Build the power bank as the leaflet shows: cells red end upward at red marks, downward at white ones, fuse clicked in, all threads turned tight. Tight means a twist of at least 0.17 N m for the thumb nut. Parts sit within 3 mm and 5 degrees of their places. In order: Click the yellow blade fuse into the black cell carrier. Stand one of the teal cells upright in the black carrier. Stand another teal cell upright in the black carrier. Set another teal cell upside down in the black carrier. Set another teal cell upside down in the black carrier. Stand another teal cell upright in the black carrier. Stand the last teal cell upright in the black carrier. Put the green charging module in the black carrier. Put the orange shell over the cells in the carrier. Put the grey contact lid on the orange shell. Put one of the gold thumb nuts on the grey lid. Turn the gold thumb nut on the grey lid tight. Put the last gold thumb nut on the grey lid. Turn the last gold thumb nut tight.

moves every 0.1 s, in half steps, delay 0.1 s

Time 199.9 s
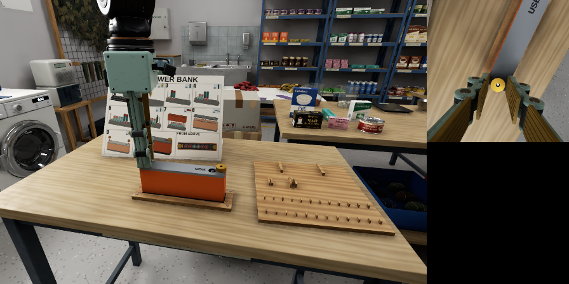C523 R458562374500600500517500402031e525412302

R500500500500422500500
R500500500500424500500
R500500500500424500500
R500500500500422500500
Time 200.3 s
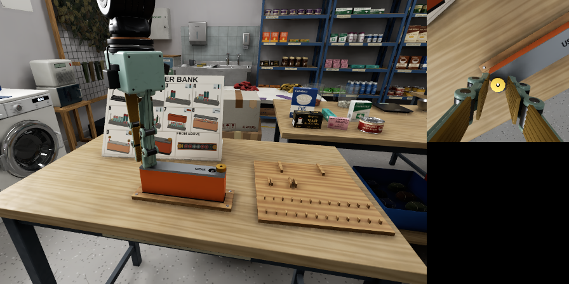C523 R458562374500600500575500434031e525412302

R500500500500422500500
R500502500500424500500
R500502500500424500500
R500500500500422500500
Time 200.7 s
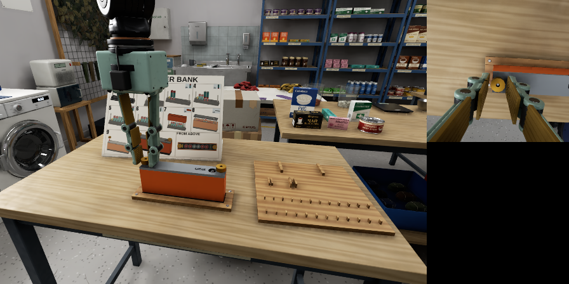C523 R458562374500600500598500481031e525412302

R500498500502422499500
R500500500502422499500
R500500500500422500500
R500500500500422500500
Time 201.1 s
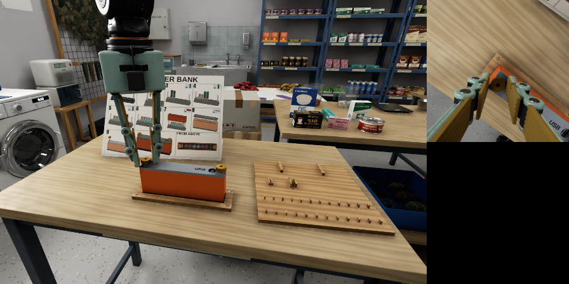C523 R458562374500600500588500548031e525412302

R500500500500424500500
R500500500500422500500
R500500500500422500500
R500500500500424500500
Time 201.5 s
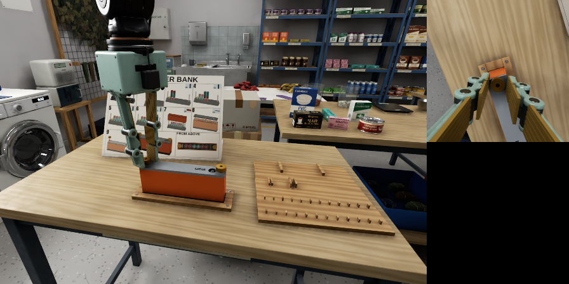C523 R459562374500600500552500585031e525412302

R500500500500424500500
R500500500500422500500
R500500500500432500500
R500500500500462500500
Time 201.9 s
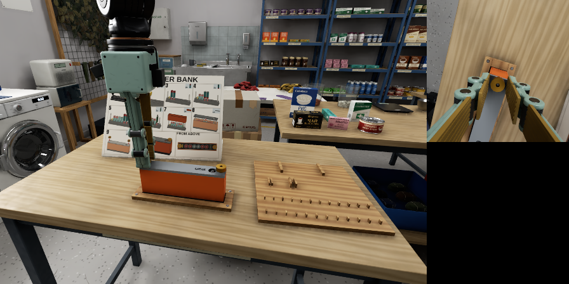C523 R458562374500600500490500599031e525412302

hold
hold
R500500500500502500484
hold
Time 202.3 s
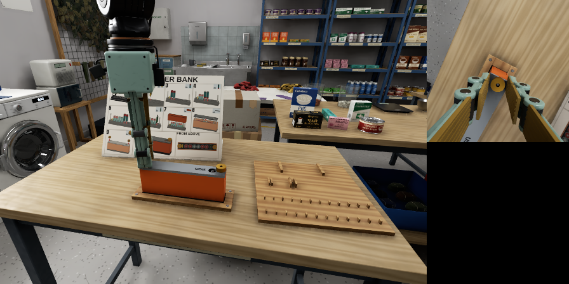C523 R458562374500600500485500599031e525412302

hold
hold
hold
R500500500500524500500
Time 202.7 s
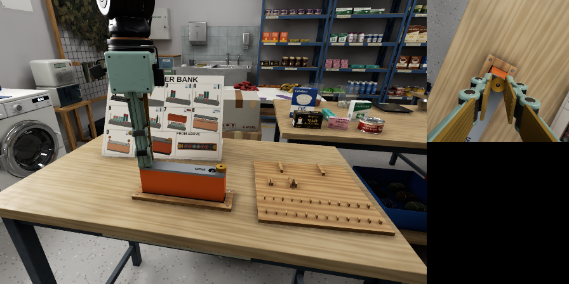C523 R459562374500600500486500599022e525412302

R500500500500558500504
R500500500500574500500
R500500500500576500500
R500500500500578500500
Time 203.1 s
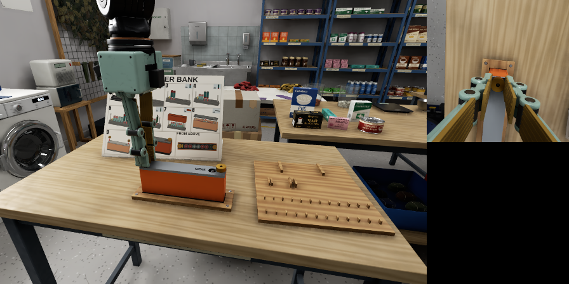C523 R459562374500600500536500593022e525412302

R500500500500578500500
R500500500500578500500
R500500500500578500500
R500500500500578500500
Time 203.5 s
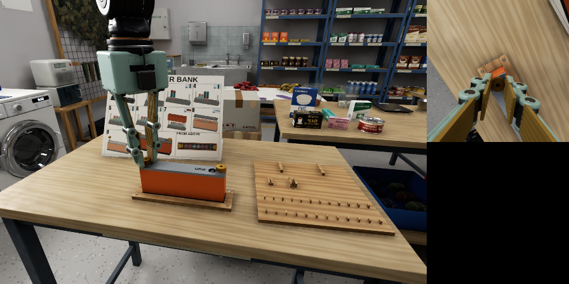C523 R458562374500600500583500556022e525412302

R500500500500578500500
R500500500500578500500
R500500500500578500500
R500500500500578500500
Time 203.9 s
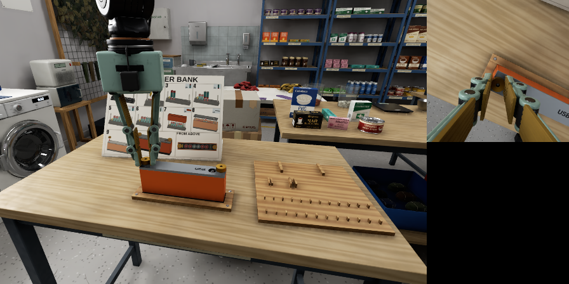C523 R458562374500600500600500506022e525412302

R500500500500578500500
R500500500500578500500
R500500500500578500500
R500500500500578500500
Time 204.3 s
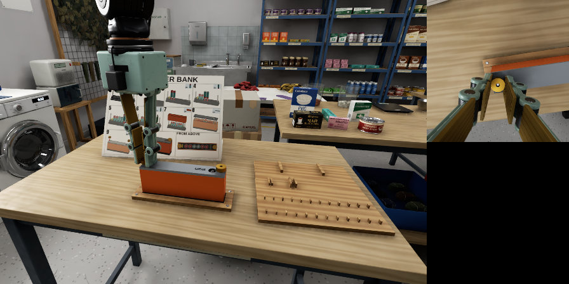C523 R458562374500600500581500442022e525412302

R500500500500578500500
R500500500500578500500
R500500500500578500500
R500500500500578500500
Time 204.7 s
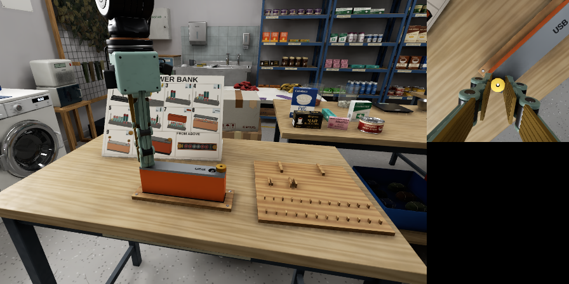C523 R458562374500600500534500406022e525412302

R500500500500580500500
R500500500500570500500
R500500500500540500500
hold
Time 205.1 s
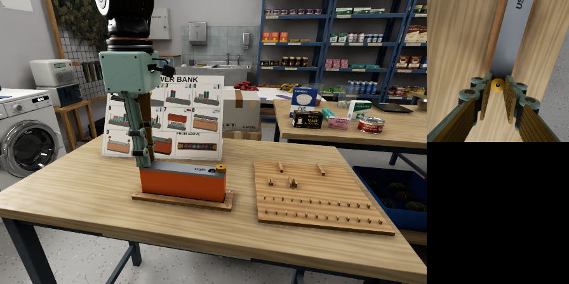C523 R458562374500600500489500401022e525412302

hold
R500500500500504500510
hold
hold
hold
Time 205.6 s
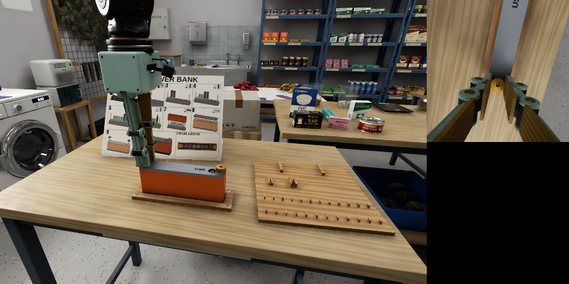C523 R458562374500600500488500401026e525412302

hold
hold
R503464497502500506527
R506430494503498509500
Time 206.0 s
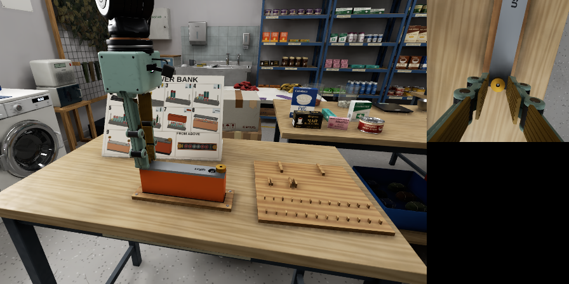C523 R458562374500600500487500401036e526409301

R517418483504498518500
R524436477507500525500
R532440470513500529500
R532436465517500530500
